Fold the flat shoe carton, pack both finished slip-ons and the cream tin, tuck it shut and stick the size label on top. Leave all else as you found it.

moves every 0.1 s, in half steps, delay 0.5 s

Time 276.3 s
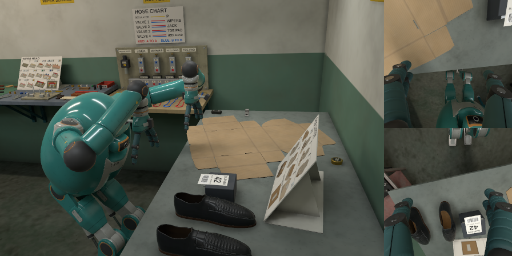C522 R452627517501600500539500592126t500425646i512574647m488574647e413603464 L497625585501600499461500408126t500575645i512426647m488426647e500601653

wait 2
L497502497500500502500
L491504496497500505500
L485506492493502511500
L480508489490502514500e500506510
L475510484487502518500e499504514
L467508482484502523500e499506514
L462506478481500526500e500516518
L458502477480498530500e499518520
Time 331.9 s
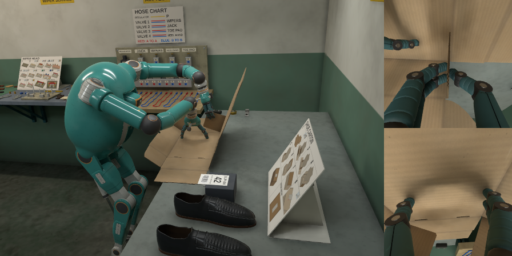C522 R497678665506594534403498522126t500428646i512571648m488574647e449628586 L521657686529595493523500597000t500508645i512494647m488494645e480604761

Rt500498499 L495510503501500502500i500517491m500509497
Ri500498501
Ri500498500 L496510501
R497514495t500503500i500496500m500496500 Lt500482490i500518490m500511495
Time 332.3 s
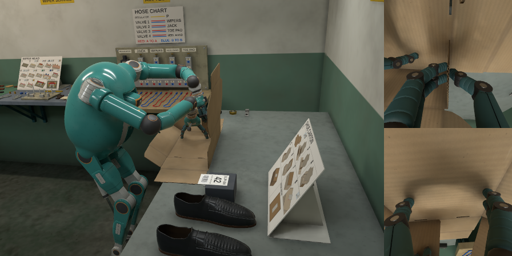C522 R496678665505594534403497522126t500427646i512571648m488574647e449628586 L515662687531595492523500597000t500508645i512493647m488494645e479606764

R498494491t500505500i500497499m500495500 Lt500480489i500520489m500513495
R496468483500504502500t500509501i500493500m500492500 L496510501
R496438464503514505500t500512500i500490499m500489499
R494430439508524510500t500505501i500499500m500499500
R495452410512540517500t500509502i500494502m500494502
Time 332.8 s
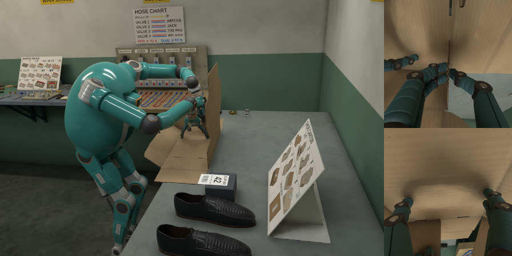C522 R497678665505594534403497522126t500425645i512571647m488574647e449628586 L515662687531595493523500597000t500508644i512493647m488494645e479606764

R494478387517556525500t500501500i500495500m500495500
R492490379518560527500t500507499i500490499m500490499 L498514501
R492492381518560527500t500506498i500492498m500492498 L496516501
R493494383518560527500t500508499i500491499m500490499 L496520501
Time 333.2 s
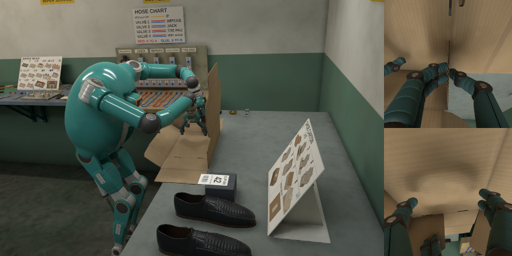C522 R496667657505593536406493532108t500437646i512562647m488562647e447624578 L515662687531595493523500597000t500508644i512494647m488494645e479606764

R494496381518560527500t500506500i500488500m500488500 L496522501
R494496379518562527500t500506500i500487500m500487500 L496522501
R494494379518562527500t500507500i500488500m500487500
R496494380518560527500t500508500i500488500m500488500
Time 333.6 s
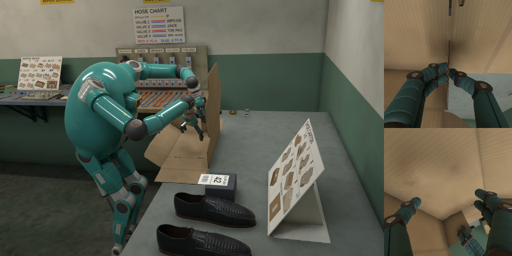C522 R494663632507589546431471567094t500443646i512554647m488554647e432624559 L515662687531595492523500597000t500508644i512494647m488494645e478606765

R496496380518560527500t500508500i500488500m500488500
R503498379519558523500t500508500i500488500m500488500
R513502380522556518500t500509500i500488500m500488500
R533514389527548509500t500512500i500488500m500488500e479506495
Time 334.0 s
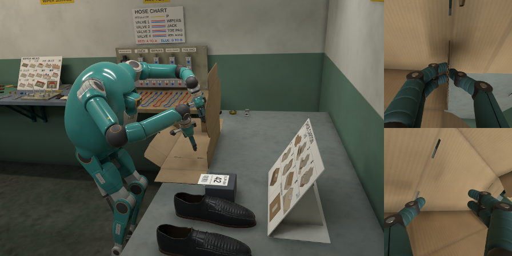C522 R492662608512584553470452583075t500450646i512542646m488542646e420624549 L515662687532595492523500597000t500508644i512494646m488494645e478606765

R558524399530540497500t500505500i500495500m500495500e508522510
R581530421527534490500t500505500i500495500m500495500e541532526
R594530451519528490500t500506500i500495500m500495500 Lt500480489i500518491m500515493
R588520503510514492500
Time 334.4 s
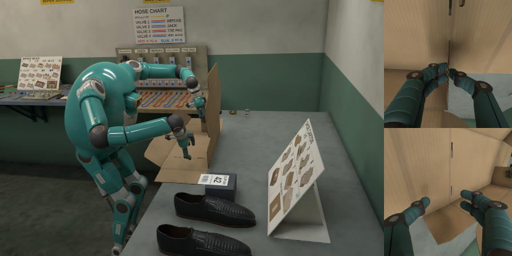C522 R491661582523578558517438577052t500459646i512529647m488529646e406621540 L515662687532595492523500597000t500508644i512494646m488494645e478606765

R567512547t500506500i500495500m500495500
R541506559498496500500t500506500i500495500m500495500
R519502548498492500500t500506500i500495500m500495500
R508498527t500506500i500495500m500495500
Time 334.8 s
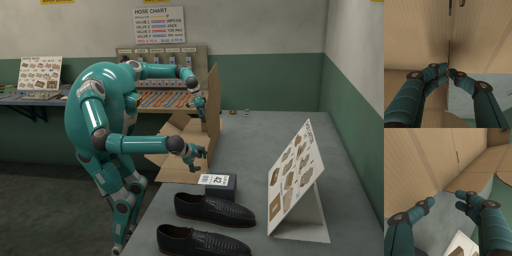C522 R505666562542564564536423553036t500467646i512520647m488520646e407625542 L515662687532595492523500597000t500508644i512494646m488494645e478606765

R502500509t500506500i500495500m500495500
Rt500506500i500495500m500495500
Rt500506500i500495500m500495500
Rt500506500i500495500m500495500
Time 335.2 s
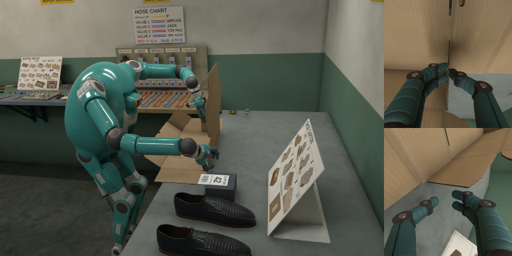C522 R517668570544561565535421551022t500475646i512514647m488514647e419628550 L515662687532595492523500597000t500508644i512494646m488494645e478606764

Rt500506500i500496500
Rt500506500
R502502500t500506500
Rt500506500
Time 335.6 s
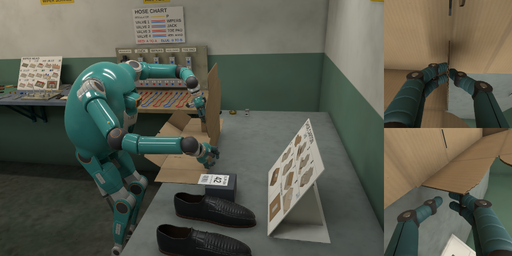C522 R518668572543561566534421551009t500482646i512509647m488509647e420628551 L515662687532595492523500597000t500508644i512494646m488494645e478606764

Rt500506497i500496498m500495498
Rt500511494i500491496m500491496
Rt500514492i500488494m500488494
Rt500520488i500484491m500484491
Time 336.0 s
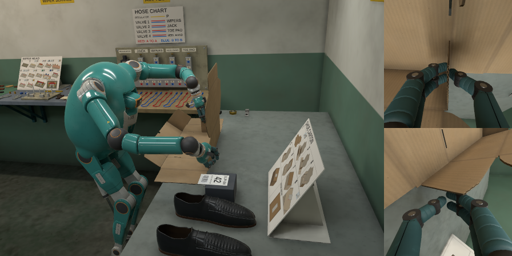C522 R518668572543561566534421551000t500489646i512505647m488505647e420628551 L515662687531595492523500597000t500508644i512494646m488494645e478606764

R492502506
R475502517500496500500
R454502528500494500500
R439502541500494500500e439508471
R436502552502494500500e439504473
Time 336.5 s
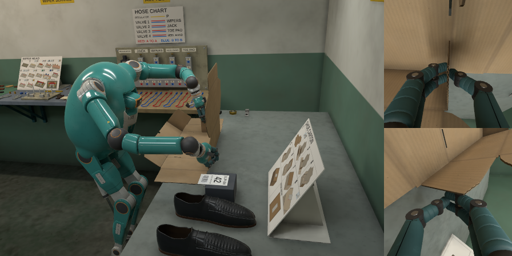C522 R518668572543561566534421551000t500495644i512502646m488502646e420628551 L515662687531595492523500597000t500508644i512494646m488494645e478606764

R443500566501494502500e449506481
R454500577e462510489
R468500583500502500500e473508493
R479502587502510500500
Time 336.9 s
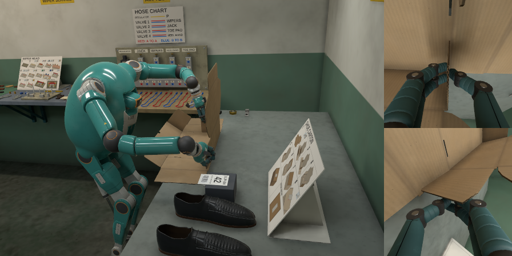C522 R512668576542562567532421552000t500497643i512501645m488501645e414630548 L515662687531595492523500597000t500508644i512494646m488494645e478606765

R488502592502522500500
R502502591500532500500
R518502589500538500500
R535500574502542500500i500487493
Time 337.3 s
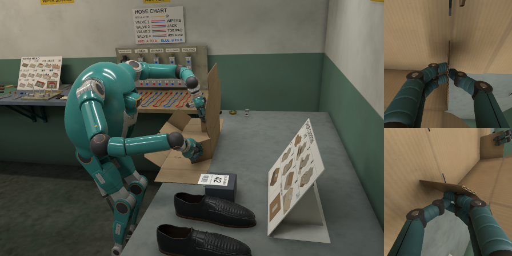C522 R500668589540562568531422554000t500497643i512500645m488501645e403631544 L515662687531595492523500597000t500508644i512494646m488494645e478606765

R556498557502544500500
R563498538500540500500
R553498521500530500500
R535500507500518500500
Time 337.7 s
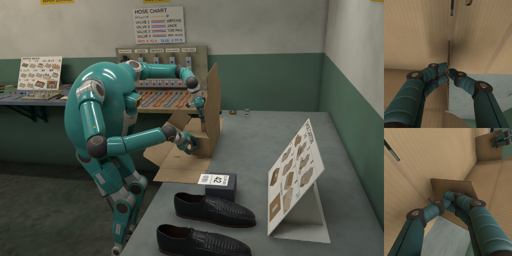C522 R498669609550562560539422548000t500497643i512500644m488501645e400633544 L515662687531595493523500597000t500508644i512494646m488495645e478606765

hold
R497502495500496500500
R475502486500484500500
R451504472500474500500
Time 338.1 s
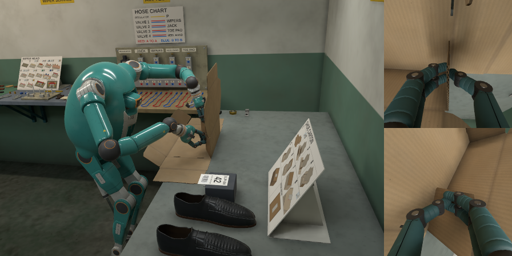C522 R509668621566561543552421533000t500497643i512500645m488500645e410642554 L515662687531595493523500597000t500508644i512494646m488495645e478606764

R434504457500464502500e447448438
R434502441500464502500
R452500425500470500500
R466502411500478500500
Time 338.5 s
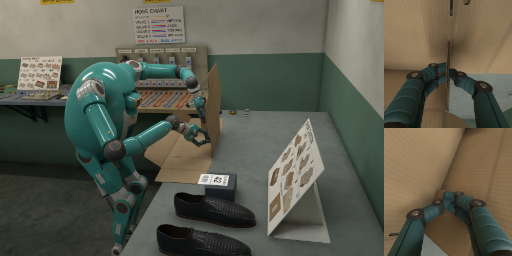C522 R512668622569561539554421530000t500497643i512500645m488500645e412644557 L515662687531595492523500597000t500508644i512493646m488495645e478607764

R474502405502480500500
R466498409504482507500t500515491i500489494m500488494
R453490423508484516500t500505497i500498498m500498498
R443482439512484526500t500494501i500508501m500508501
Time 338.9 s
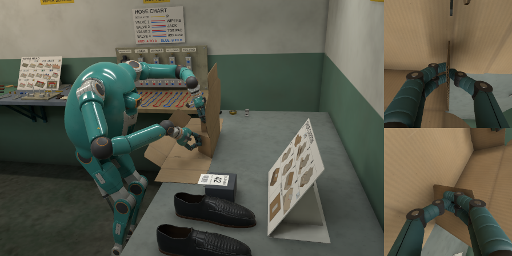C522 R499668613558562553545422542000t500497643i512500645m488500645e401633545 L515662687531595492523500597000t500508644i512493646m488495645e478607765

R439480448515486530500t500483502i500515501m500515501
R433480455516488535500t500490503i500511502m500511502
R427484460516488535500t500486501i500515501m500515501
R422496473515490530500t500495501i500507501m500507501
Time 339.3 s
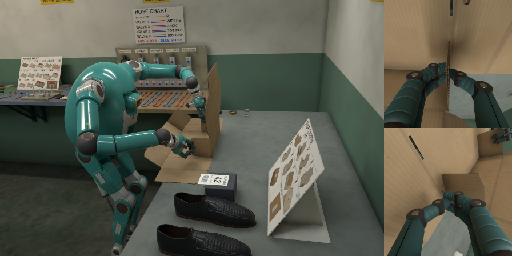C522 R491668594547562563540422548000t500497643i512500645m488500645e391626538 L515662687531595492523500597000t500508644i512493646m488495645e478607765

R415514494511492521500t500488500i500513500m500513500
R412526514505496512500t500495500i500505500m500505500e444478493
R418532525t500489500i500512500m500512500e440474494
R432530527t500496500i500505500m500504500
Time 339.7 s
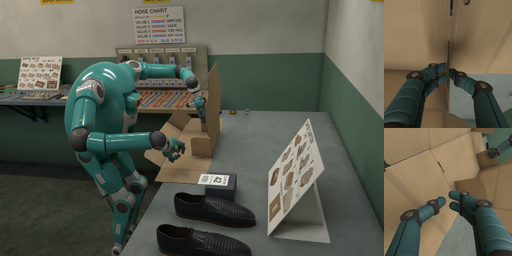C522 R474663581524562575553427543011t500485646i512512646m488513646e385619535 L515662687531595492523500597000t500508644i512493646m488495645e478607765

R451524523t500489500i500512500m500511500
R470516513t500484500i500517500m500516500
R486508505i500515500
R498502501501498502500
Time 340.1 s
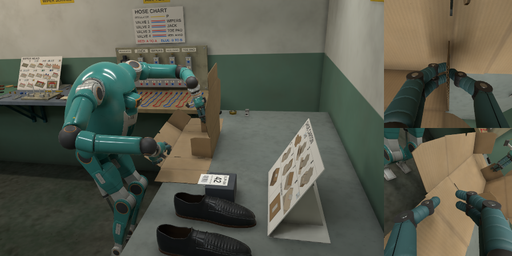C522 R457665580513559580561432540030t500475646i512523647m488523647e377615534 L515662687531595492523500597000t500508644i512493646m488495645e478606764

hold
Rm500502500
R504500509t500499500
R507498531499500498500
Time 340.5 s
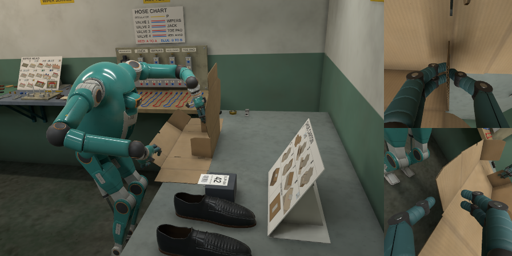C522 R446671585513559579561432541053t500464646i512534647m488534647e367613534 L515662687531595492523500597000t500508644i512493646m488495645e478607764

R515490547501496496500
R528474554505488495500
R540456547507482496500
R548442530507480498500e569514504
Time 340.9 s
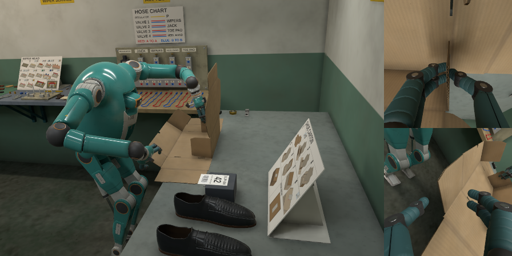C522 R445671585512559580561432541071t500455646i512544647m488543647e368613534 L515662687531595492523500597000t500508644i512493646m488495645e478607764

R556436524506482499500t500501500e577508506
R559440535502488500500
R553456554496490501500i500499500m500499500
R542472572491490502500t500509499i500493499m500493499
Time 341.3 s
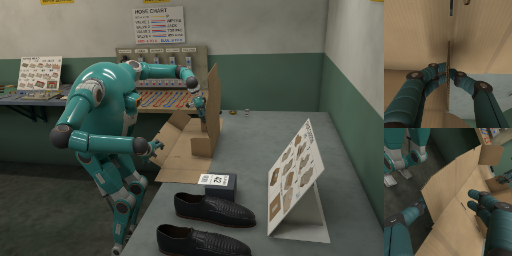C522 R449668594510557581557430542072t500455646i512544647m488544647e372616534 L515662687531595493523500597000t500508644i512493646m488495645e478607764

R529490583486488505500t500516498i500488499m500488499
R516510588482488506500t500511499i500492500m500492500
R502528585478488505500t500507500i500494500m500494500
R491546578478488505500t500505500i500495500m500495500
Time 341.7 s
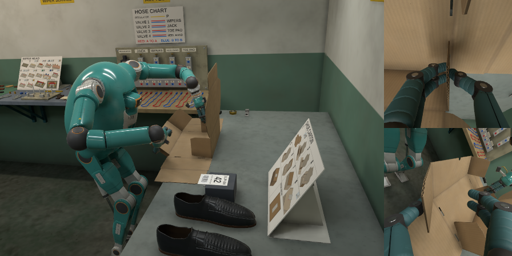C522 R462654603499555584551428547073t500454646i512544647m488544647e392620536 L515662687531595493523500597000t500508644i512493646m488495645e478606764

R483558568478490505500t500506500i500494500m500494500
R478566554480490505500t500507499i500493499m500494499e540516528
R478562540483492504500t500507499i500493499m500493499e529516524
R483548527487494503500t500507499i500492499m500493499
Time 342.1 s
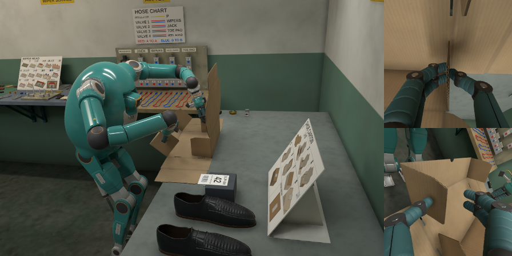C522 R467652619491562578549435558053t500465645i512535646m488535646e405622541 L515662687531595493523500597000t500508644i512493646m488495645e478606764

R488530516t500507499i500493499m500493499
R495516505498500501500t500507499i500493499m500493499
R501500496502502499500t500506499i500493499m500493499
R509478488511504497500t500506499i500493499m500493499
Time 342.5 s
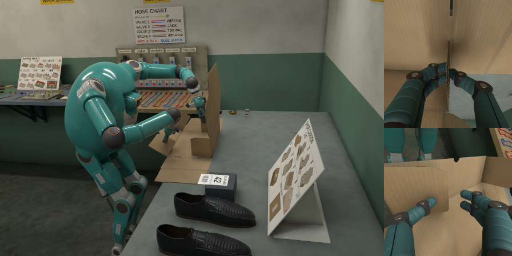C522 R464665634481573565546448572041t500471645i512529646m488529646e417626548 L515662687531595493523500597000t500508644i512493646m488495645e478606764

R516460475520506495500
R520444462528508494500t500498502i500501501m500501501
R515438446535514492500t500487503i500511502m500511502
R501444426537520491500t500483503i500515502m500515502
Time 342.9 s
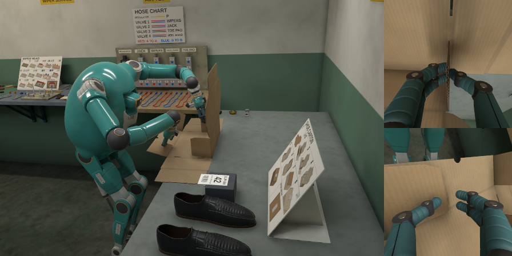C522 R461672637479577560545453576021t500482642i512520645m488520645e419628550 L515662687531595493523500597000t500508644i512493646m488495645e478607764

R486454412539526491500t500489502i500510502m500510502
R475456409543530494500t500487501i500513501m500513501
R465462426545532503500t500494500i500507500m500506500
R450468459543532519500t500487500i500513500m500513500e387492489
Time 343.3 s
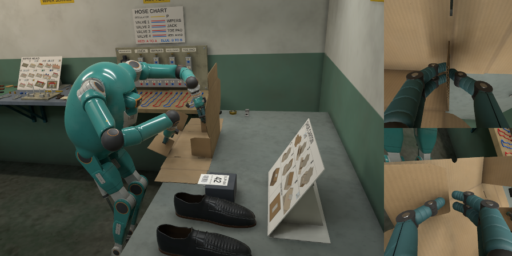C522 R464661631486567573546439564015t500484643i512516644m488517645e409626544 L515662687531595492523500597000t500508644i512493646m488495645e478607764

R449474498538528528500t500495500i500505500m500505500
R463484532532522528500t500489500i500511500m500511500e438520510
R482494547522514520500t500489500i500511500m500510500e469540517
R499498545510506509500e497534514
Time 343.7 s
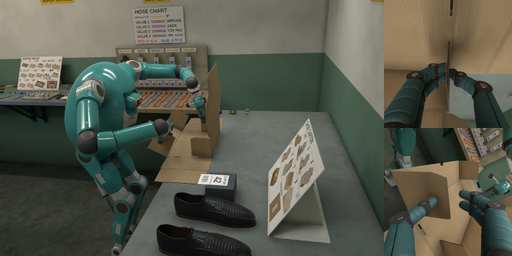C522 R461652615503546589551423538042t500470645i512529647m488530647e389625538 L515662687531595492523500597000t500508644i512493646m488495645e478607765

R507502531t500495500
R505502514
hold
Rm500501500
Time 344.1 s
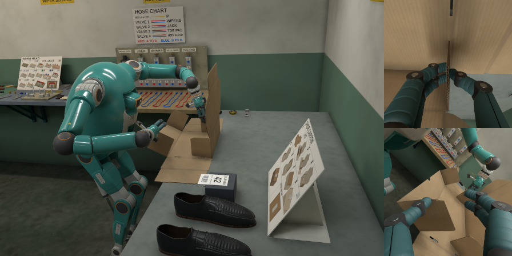C522 R451645615519520596569428501067t500457645i512541647m488542647e368628538 L515662687531595492523500597000t500508644i512493646m488495645e478607764

hold
R504506501499500498500
R508516502497498495500
R519514498500498500500
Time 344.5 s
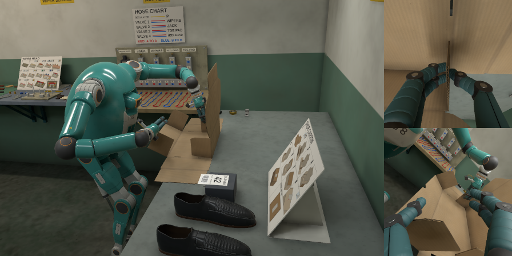C522 R452645620520517596570429498081t500450645i512548647m488548647e370630539 L515662687531595492523500597000t500508644i512493646m488495645e478607764

R535500492505502514500
R548490487508506525500
R557492487512506528500
R558496489512504528500
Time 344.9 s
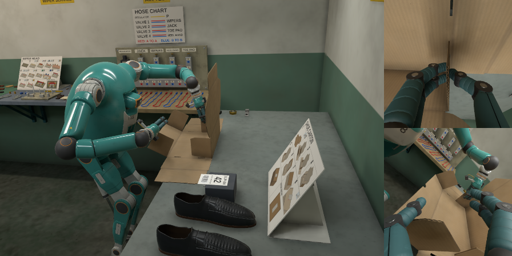C522 R452647620520518596569428499081t500450645i512549647m488549647e371631540 L515662687531595492523500597000t500508644i512493646m488495645e478607764

R558500489512504528500
R558504491512504528500
R557508493510504527500e547522520
R557512493510504527500
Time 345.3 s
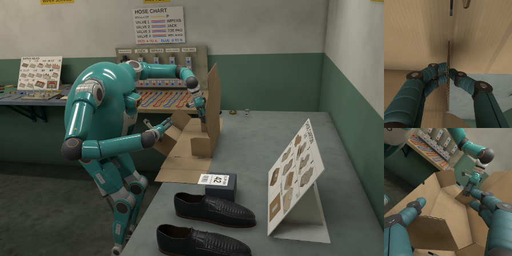C522 R460645618520516597577437494081t500450645i512549647m488549647e376632540 L515662687531595492523500597000t500508644i512493646m488495645e478607764

R555518493509504529500
R555520495507502529500
R552524496506502526500e548516524
R544524496503502521500e535520525
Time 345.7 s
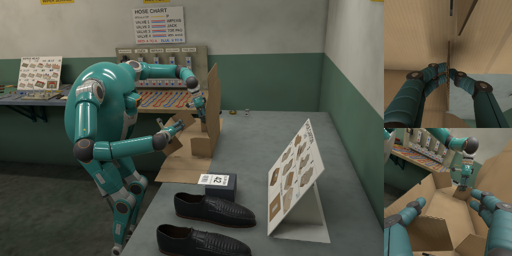C522 R472645616520511597589456487082t500450645i512549647m488549647e387634542 L515662687531595493523500597000t500508644i512493646m488495645e478607764

R527520498501502513500
R515516497501502504500
R509514498501502502500
R509516498501500502500
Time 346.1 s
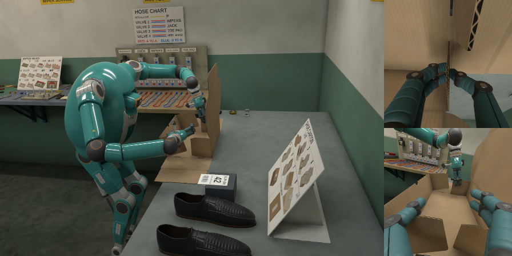C522 R485649615520508598596480482082t500449645i512549647m488549647e400639547 L515662687531595493523500597000t500508644i512493646m488495645e478607764

R509518498500500502500
R504516499500500502500
R500512500
hold
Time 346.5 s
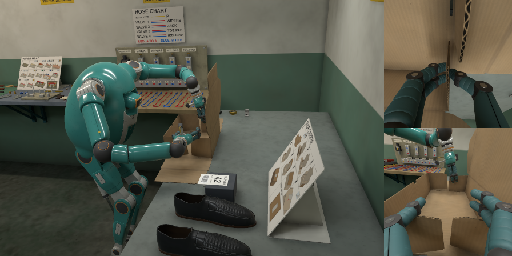C522 R489652614520508598597488481081t500450645i512549647m488549647e404641550 L515662687531595492523500597000t500508644i512493646m488495645e478607764

hold
hold
Rt500498500 Le495528497
Rm500501499 Le491548496
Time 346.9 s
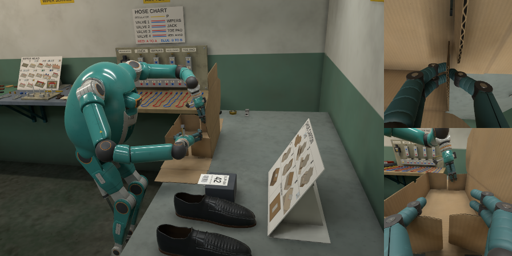C522 R491654614520509598598491481080t500451646i512549647m488549647e406641551 L515662687531595492523500597000t500508644i512493646m488495645e478607764

L500518502e489554493
Rt500498500 Le489554493
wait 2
Rt500497500 L500516502e497514497
Rm500502500 L500510502e497510497
